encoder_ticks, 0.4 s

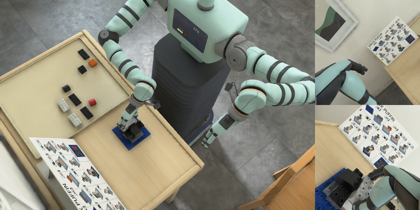R joints 69 17 -70 93 65 -110 123, 473 60 944, 0 2 -100, 100 -4 0, 59, tips 13 6 105, 17 78 107, 4 77 105. L joints 21 111 14 108 132 -93 56, 399 395 1288, 0 0 -100, -100 0 0, 81, tips 13 10 103, 18 -89 104, 3 -90 105. Torso joints 309. Base. Camera 876 514 2324, -36 -28 -89, -72 69 7
2834,2238,1255,3104,2784,798,3448,59,13,6,105,17,78,107,4,77,105,2284,3317,2208,3278,3549,990,2688,81,13,10,103,18,-89,104,3,-90,105,309,0,0,2048

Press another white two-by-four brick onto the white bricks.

2833,2238,1255,3107,2785,794,3452,45,12,19,104,17,75,107,3,66,104,2284,3316,2208,3278,3549,990,2688,81,13,10,103,18,-89,104,3,-90,105,309,0,0,2048
